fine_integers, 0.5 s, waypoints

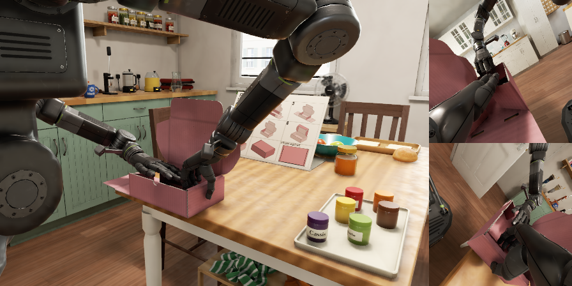R 407 -64 44, 18 5 -98, -14 99 2, 39, tips 15 20 124, 21 76 125, 4 73 125, -12 71 121, -27 72 109. L 402 108 0, -12 -47 -88, -4 88 -47, 27, tips 51 -105 74, 27 -143 96, 5 -150 106, -18 -145 98, -40 -122 86. Base. Camera -186 -553 353, 78 58 -22, 60 -80 1
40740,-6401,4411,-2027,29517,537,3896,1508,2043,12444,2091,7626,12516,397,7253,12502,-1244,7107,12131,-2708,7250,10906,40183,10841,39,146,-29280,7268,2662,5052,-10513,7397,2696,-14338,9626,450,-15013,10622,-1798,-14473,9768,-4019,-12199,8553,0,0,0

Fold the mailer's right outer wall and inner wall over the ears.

40913,-7615,3252,-1888,29601,23,552,1612,4350,11960,2104,6218,12354,399,6377,12394,-1243,6695,12131,-2706,6852,10907,39996,10836,-394,127,-29295,7255,2727,5046,-10451,7471,2697,-14377,9593,450,-15313,10222,-1801,-14490,9718,-3919,-12198,8553,5,-8,-1
